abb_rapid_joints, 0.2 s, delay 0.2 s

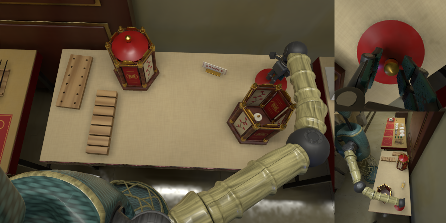R joints 79 54 78 55 96 68 -38, 851 -649 71, 1 0 -100, 63 -78 1, 40. Torso joints 779. Base. Camera 156 -255 1252, 33 8 -94, 19 -98 -1
MoveAbsJ [78.5,53.7,78.2,55.3,96.4,68.2,-37.9], vmax, fine, tool0;
g_MoveTo 40.0;
Set_torso [779.3];
Set_base [0.0,0.0,0.0];

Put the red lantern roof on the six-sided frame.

MoveAbsJ [78.5,53.7,78.2,55.3,96.5,68.2,-37.9], vmax, fine, tool0;
g_MoveTo 0.0;
